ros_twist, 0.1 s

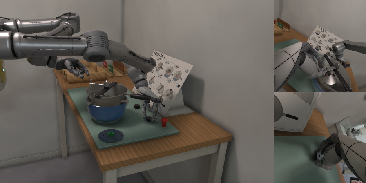R 744 -267 32, -27 -21 -94, 61 -79 0, 25, tips 15 31 134, 26 72 136, 7 72 135, -11 44 69. L 476 -81 218, 55 -67 -50, -78 -63 0, 15, tips 15 -29 134, 16 -73 135, 7 -47 80, -11 -43 72. Base. Camera 220 -1248 560, 40 85 -34, 91 -41 4

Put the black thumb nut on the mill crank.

right_twist: {linear: {x: 0.022, y: 0.016, z: 0.151}, angular: {x: 0.00, y: 0.00, z: 0.00}}
right_gripper: {position: 0.010}
right_thumb: {thumb_x: -0.003, thumb_y: -0.024, thumb_z: 0.007}
right_index: {index_x: 0.000, index_y: 0.000, index_z: 0.000}
right_middle: {middle_x: -0.003, middle_y: 0.012, middle_z: 0.007}
right_ring: {ring_x: 0.000, ring_y: 0.000, ring_z: -0.010}
left_twist: {linear: {x: 0.000, y: 0.000, z: 0.000}, angular: {x: 0.00, y: 0.00, z: 0.00}}
left_gripper: {position: 0.015}
left_thumb: {thumb_x: 0.000, thumb_y: 0.000, thumb_z: 0.000}
left_index: {index_x: 0.000, index_y: 0.000, index_z: 0.000}
left_middle: {middle_x: 0.000, middle_y: 0.000, middle_z: 0.000}
left_ring: {ring_x: 0.000, ring_y: 0.000, ring_z: 0.000}
cmd_vel: {linear: {x: 0.000, y: 0.000}, angular: {z: 0.00}}
